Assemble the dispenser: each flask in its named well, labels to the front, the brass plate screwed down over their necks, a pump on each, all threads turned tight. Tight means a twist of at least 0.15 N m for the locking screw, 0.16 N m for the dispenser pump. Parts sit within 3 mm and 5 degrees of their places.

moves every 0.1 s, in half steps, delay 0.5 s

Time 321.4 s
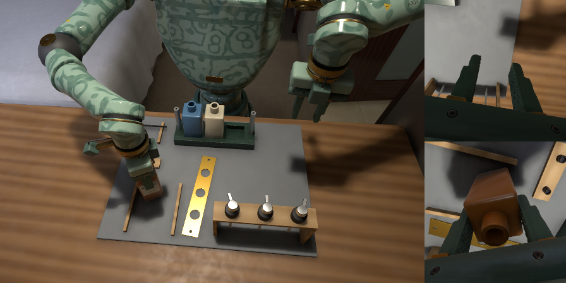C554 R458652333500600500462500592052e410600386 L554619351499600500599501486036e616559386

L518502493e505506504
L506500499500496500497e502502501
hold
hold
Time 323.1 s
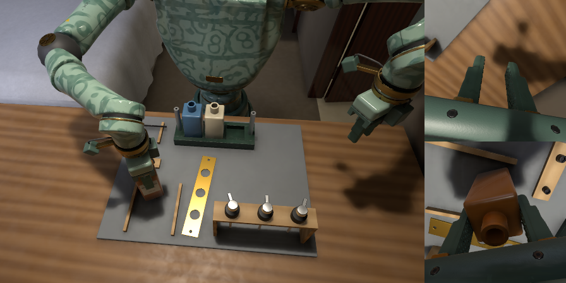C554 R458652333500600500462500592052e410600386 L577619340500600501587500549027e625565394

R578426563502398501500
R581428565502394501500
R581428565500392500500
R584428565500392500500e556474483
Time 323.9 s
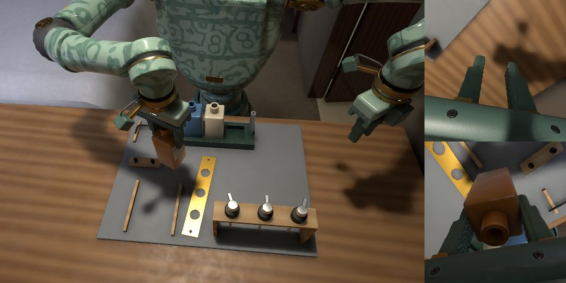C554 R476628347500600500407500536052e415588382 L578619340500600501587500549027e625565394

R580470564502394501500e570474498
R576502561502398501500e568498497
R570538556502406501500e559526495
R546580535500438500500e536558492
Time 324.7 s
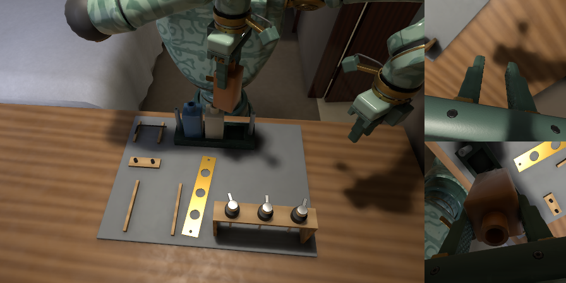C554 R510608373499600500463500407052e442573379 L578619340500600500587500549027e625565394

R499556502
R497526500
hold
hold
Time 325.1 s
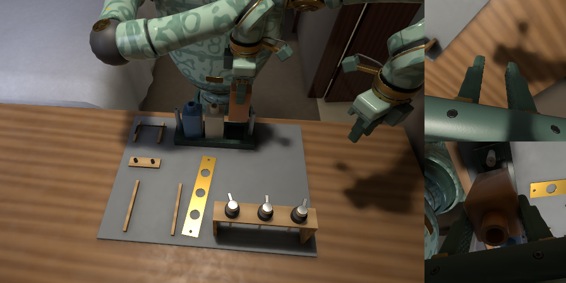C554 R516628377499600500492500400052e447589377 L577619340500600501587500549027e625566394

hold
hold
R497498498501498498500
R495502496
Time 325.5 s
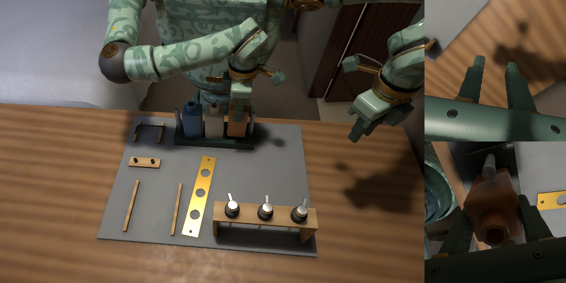C554 R516642377500600500492500400052e446601379 L578619340500600500587500549027e625566394

R496506499
R499508502
R500508503
R499510502
R500510500
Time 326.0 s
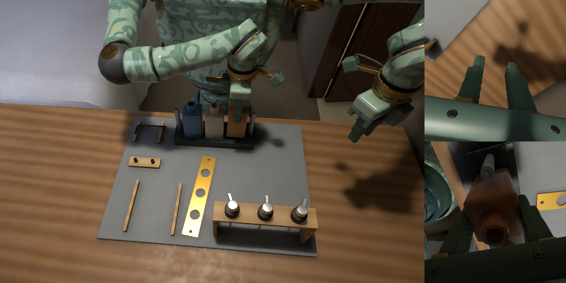C554 R515642377500600501493501400052e445602379 L578619340500600500587500549027e625566394

R500510500
R499508502
R499508502
R499508502
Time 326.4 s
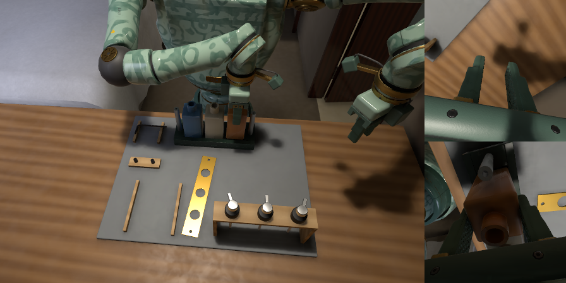C554 R515644377500600501493501400052e445604379 L578619340500600501587500549027e625566394

R499508502
R499508502
R499508502
R499498502
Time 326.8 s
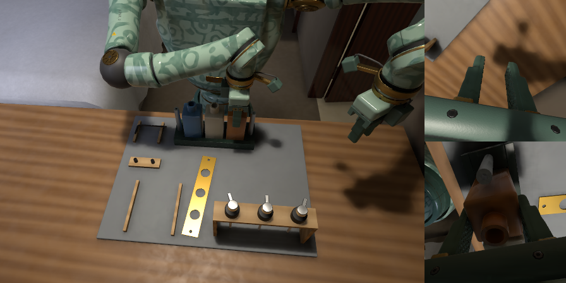C554 R515647377501600501493501400052e445606380 L578619340500600501587500549027e625566394

hold
hold
hold
hold
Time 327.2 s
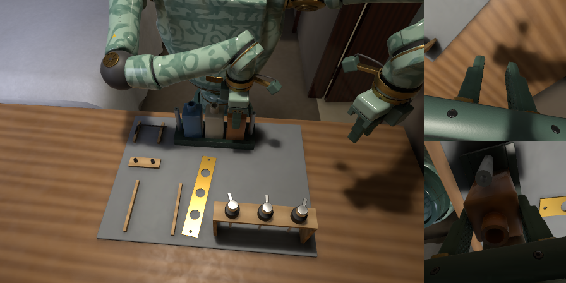C554 R515648377501600501493501400052e445607380 L578619340500600500587500549027e625566394

hold
R500498500500500500520
hold
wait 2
R499496502
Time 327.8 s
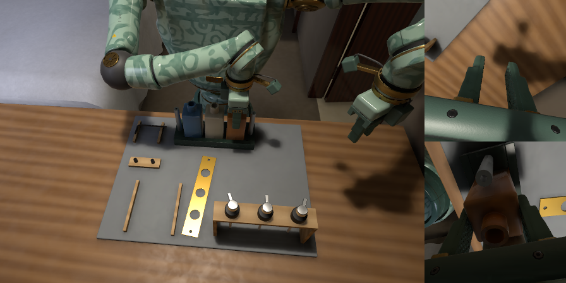C554 R515648377501600501493501400052e445607380 L578619340500600501587500549027e625566394

R499478502
R500454503
R500420500500502500500
R496402492500512500490
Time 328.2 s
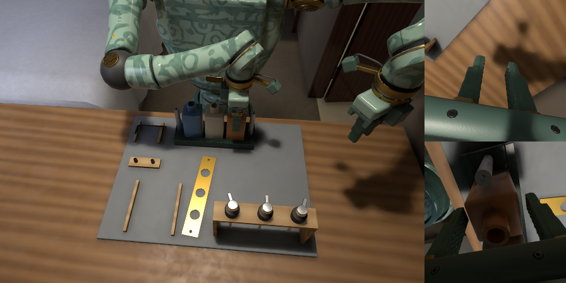C554 R515648377501600501493501400072e444607380 L578619340500600500587500549027e625566394

R479418461500542500500
R462454431500574500500
R451502412500594500500
R448538407500600500500e466512502
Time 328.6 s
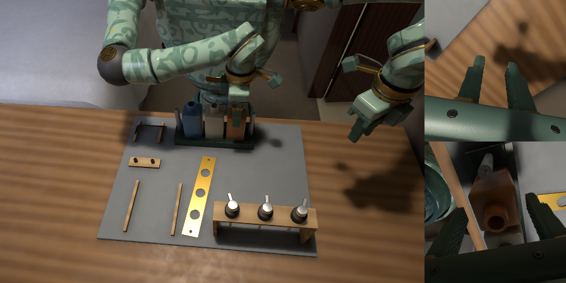C554 R515642377501600501493501400072e444603379 L578619340500600501587500549027e625566394

R449562405500600500500
R450570408497598500497
R451574409497596500500
R451574412497594500500
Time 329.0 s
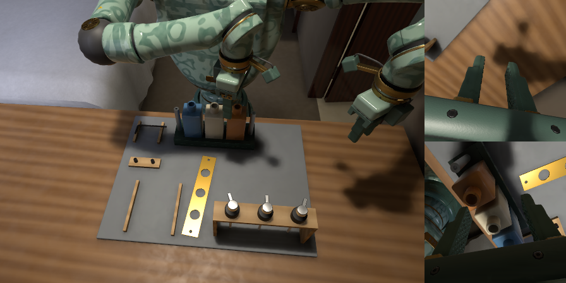C554 R510628367501600501457501410062e441586377 L578619340500600500587500549027e625566394

R457578421497584500500
R465578438497568500500
R481566463497540500500
R494548488497514500500
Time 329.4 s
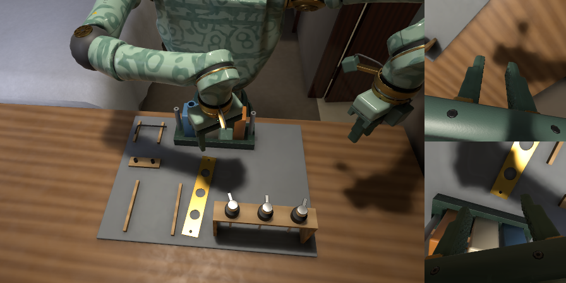C554 R499641347500600501407501462059e435590378 L578619340500600500587500549027e625566394

R500526500
hold
hold
R502502501
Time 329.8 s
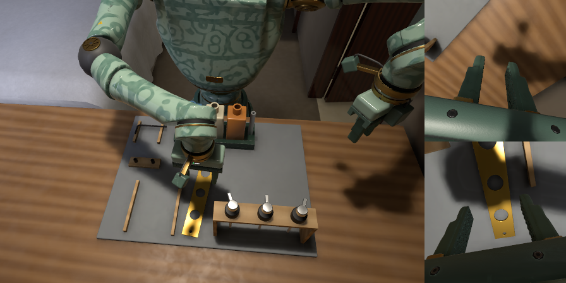C554 R491657332500600501402500517059e436597378 L578619340500600500587500549027e625566394

R502518501
R502536501500498500500
R500542503
R499538502
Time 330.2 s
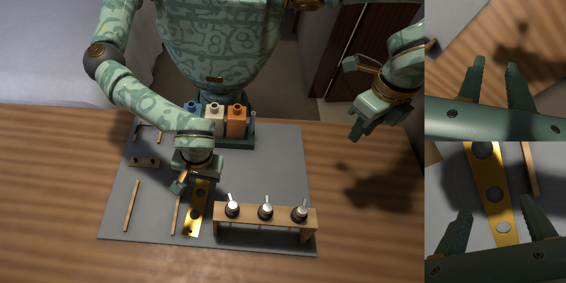C554 R491662331500600500402500520059e437601379 L578619340500600500587500549027e625566394

R500524500
R502512501
R500504500
hold
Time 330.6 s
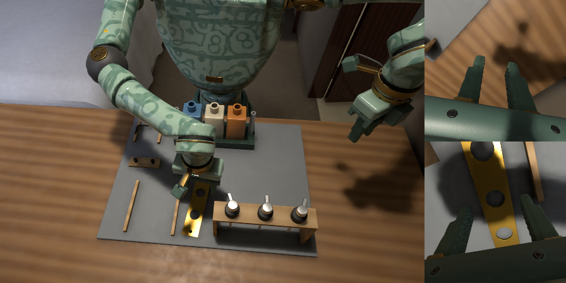C554 R491667331500600500402500519059e438604379 L578619340500600500587500549027e625566394

hold
R499498502500500500460
R499498502500500500460
R500498500500500500460
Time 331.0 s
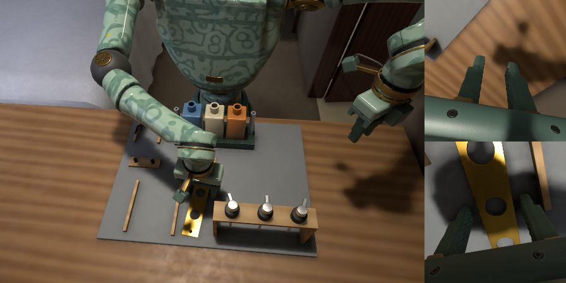C554 R491672331500600500402500519059e439607380 L578619340500600500587500549027e625566394

R500498500500500500490
R500498500500500500490
R502498501500500500490
hold
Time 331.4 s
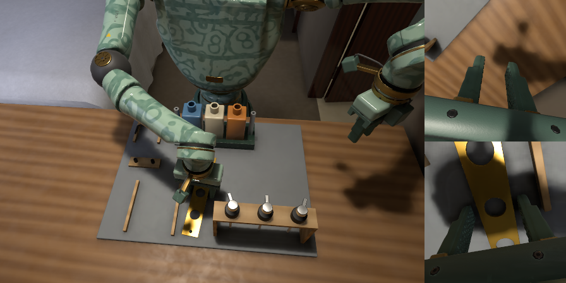C554 R491672331500600500402500519041e439607380 L578619340500600500587500549027e625566394

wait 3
R499478502
R499452502
R500418500
R502390504
R500372503
R501368506500498500500e493416492
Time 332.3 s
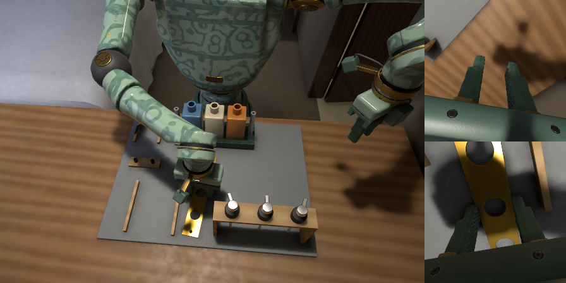C554 R491672331500600500402500519042e439607380 L578619340500600501587500549027e625566394

R503372515497486500500e490418497
R506384535494468501500e480430503
R512422567489438504500e468460506
R518464595485410509500
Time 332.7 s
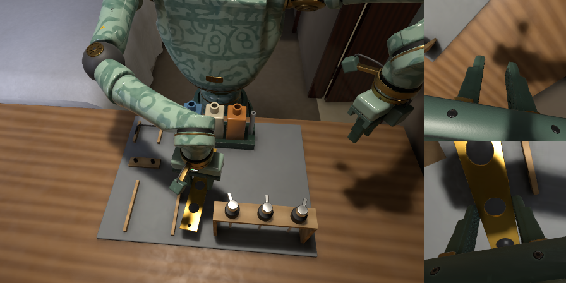C554 R491657331500600500402500519042e437599378 L578619340500600501587500549027e625566394

R520494609485396513500
R520502611485396516500
R520506611485396519500
R520506611485396523500
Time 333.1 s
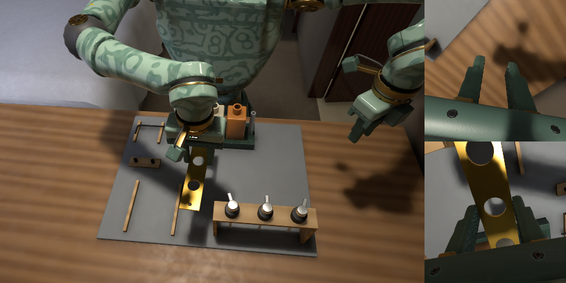C554 R491631334500600498400500508042e434583378 L578619340500600501587500549027e625566394

R519510606485402526500
R518516595486412527500e535510494
R510526559493440520500e528526496
R506534522497470510500e511536499
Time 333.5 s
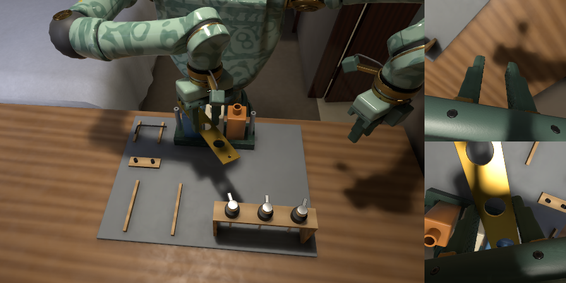C554 R495627355498599484419490443042e427583379 L578619340500600501587500549027e625566394

R500524503e503526500
R499508502500498500500e500510500
Re497500500
R502498501
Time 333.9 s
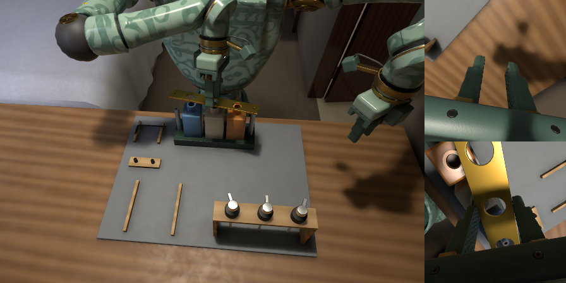C554 R499629377497596471478471407042e431585378 L578619340500600501587500549027e625566394

hold
hold
R499502502500498500500
R498506503501496498500
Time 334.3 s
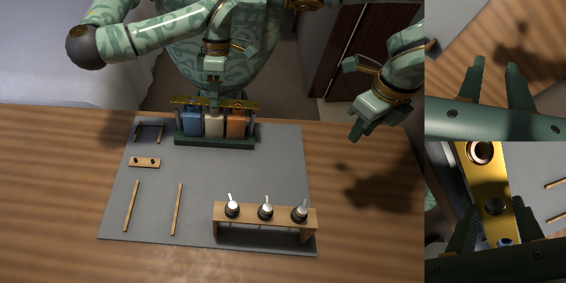C554 R500634379497595470492469405042e433590378 L577619340500600501587500549027e625566394

R498508503
R499508502
R500504500
R500500497
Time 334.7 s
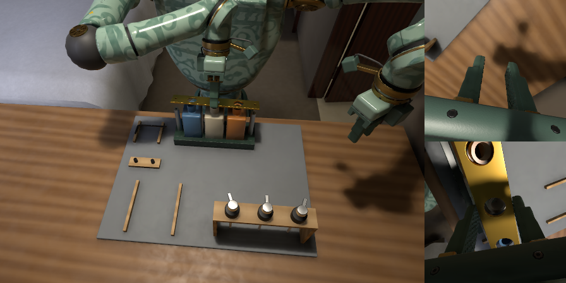C554 R500634379497595470492469405042e433590378 L578619340500600501587500549027e625566394

R499498494
R499500492501500498500
R499500494508500499500
R500500497518500499500
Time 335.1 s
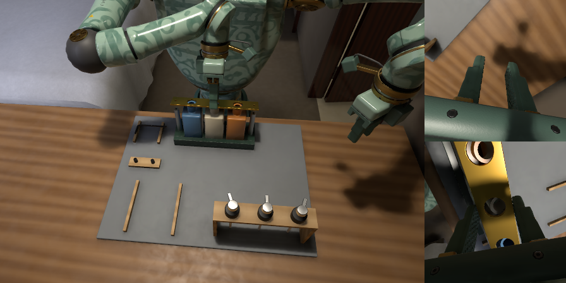C554 R500636380499595470493470405042e432593378 L577619340500600501587500549027e625566394

R500504500524500498500
R500506500527500498500
R500498500494500501500
hold
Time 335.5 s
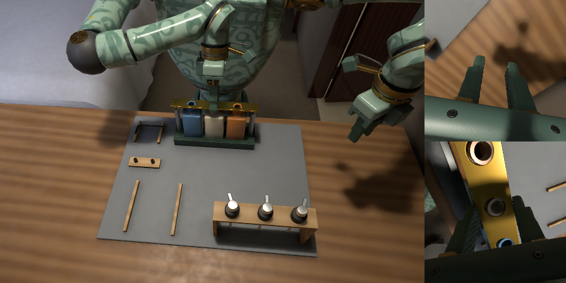C554 R500636378499596471493471405042e431594379 L578619340500600500587500549027e625566394

hold
hold
hold
hold
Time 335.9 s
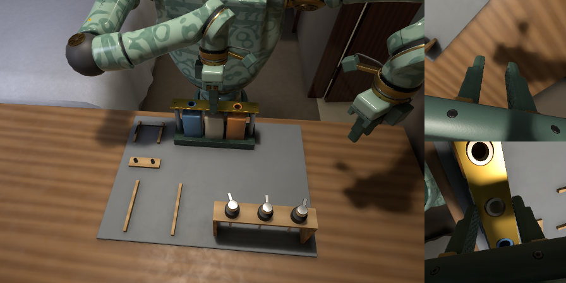C554 R500636378500599485493485401042e430596379 L577619340500600500587500549027e625565394

R500490503496500499500
R499482504493500500500
R501486508490502500500
R501494511487502500500
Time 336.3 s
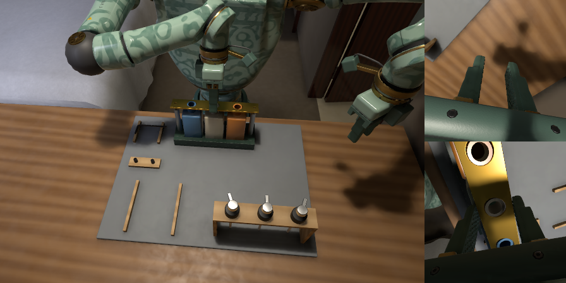C554 R500636378499598478493478403042e430595379 L578619340500600500587500549027e625566394

R501498508490500500500
hold
hold
hold
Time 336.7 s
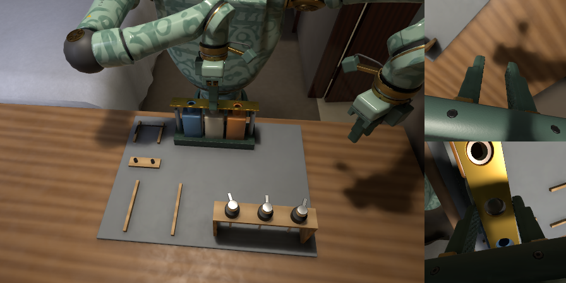C554 R499634378500597475493475403042e430593379 L578619340500600501587500549027e625566394

hold
R500500500499500502500
R500506500500500503500
R500508500502498504500
R499506502
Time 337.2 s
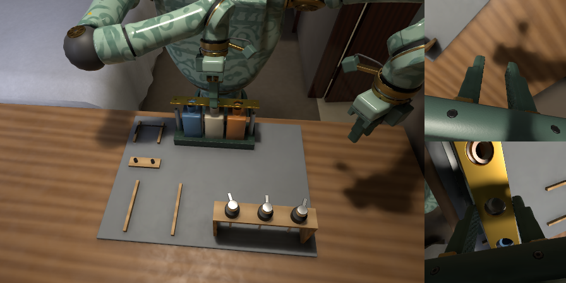C554 R500634379499595470492470405042e431591378 L578619340500600501587500549027e625566394

R500502500
R500500497
R499498494
R499498494503500500500
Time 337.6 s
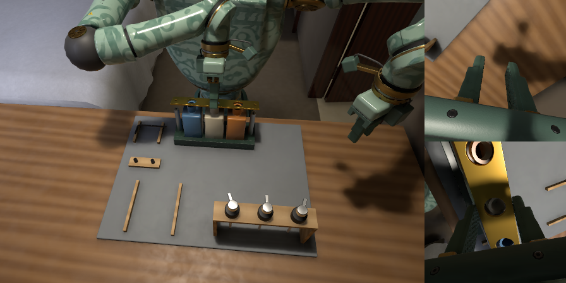C554 R500635379498596470493470405042e432591378 L578619340500600500587500549027e625566394

R500500497508502499500
R500502497520502497500
R501502498527500498500e493524502
R500502500527500498500
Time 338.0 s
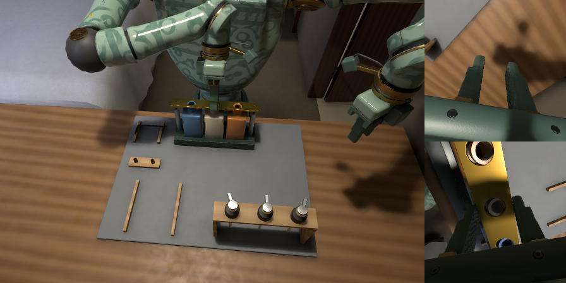C554 R500636379498596471494471405042e432592378 L577619340500600500587500549027e625566394

R500504500524500498500
R499506502524500498500
R500506503518500499500
R500506503
